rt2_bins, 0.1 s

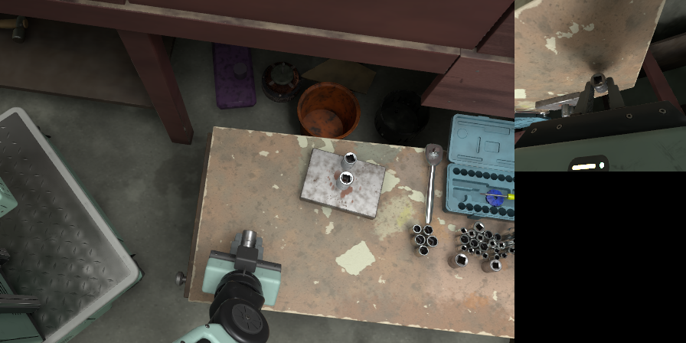R 537 -429 42, 46 45 -76, -64 76 6, 24. Camera 478 -520 845, 18 22 -96, 78 -63 1

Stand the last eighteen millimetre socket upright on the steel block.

0 133 127 138 145 144 102 255
